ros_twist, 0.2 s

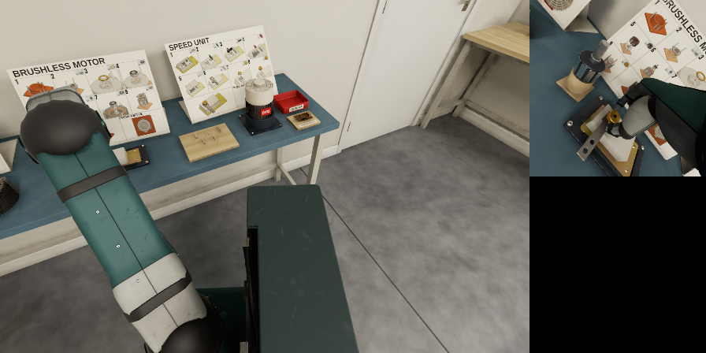R 470 -549 65, 1 -1 -100, 58 -81 2, 16, tips 13 26 125, 17 68 126, 7 45 69. Base. Head -92 48. Camera -63 94 641, -2 -67 -74, -100 4 0

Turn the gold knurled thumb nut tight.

twist: {linear: {x: 0.000, y: 0.000, z: 0.000}, angular: {x: 0.00, y: 0.00, z: 0.00}}
gripper: {position: 0.007}
thumb: {thumb_x: -0.044, thumb_y: 0.031, thumb_z: 0.000}
index: {index_x: 0.046, index_y: -0.026, index_z: 0.000}
middle: {middle_x: 0.000, middle_y: 0.000, middle_z: 0.000}
cmd_vel: {linear: {x: 0.000, y: 0.000}, angular: {z: 0.00}}
head: {pan: 0.00, tilt: 0.00}
